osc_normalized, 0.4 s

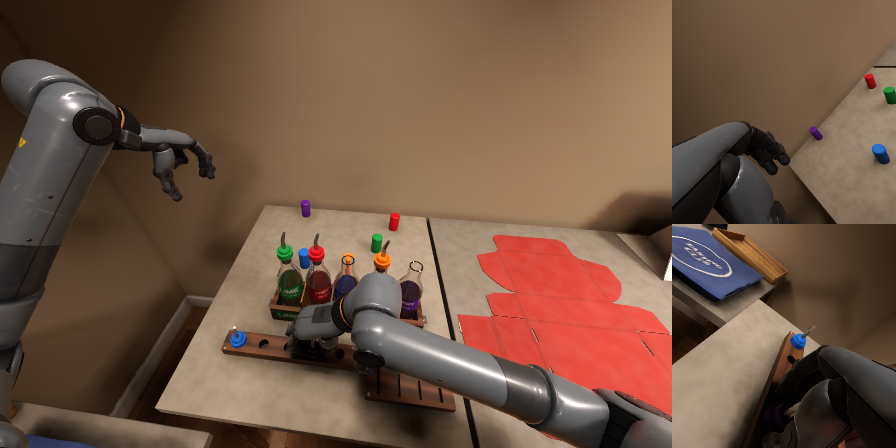R 364 90 44, 0 5 -100, 7 100 5, 38, tips 16 19 123, 26 74 124, 6 74 125, -13 40 67. L 539 357 319, 6 -1 -100, -97 25 -7, 64, tips 16 -6 123, 27 -87 125, 6 -87 125, -13 -40 66. Base. Head 8 41. Camera 133 11 600, 75 10 -66, 13 -99 0

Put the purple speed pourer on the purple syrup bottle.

[0.000, 0.000, 0.000, 0.000, 0.000, 0.000, 0.62, -0.001, 0.029, -0.001, 0.001, -0.025, 0.000, 0.000, -0.032, 0.000, 0.000, 0.000, 0.000, 0.000, 0.000, 0.000, 0.000, 0.000, 0.000, -0.34, 0.000, 0.000, 0.000, 0.000, 0.000, 0.000, 0.000, 0.000, 0.000, 0.000, 0.000, 0.000, 0.000, 0.000, 0.000, 0.000, 0.000]
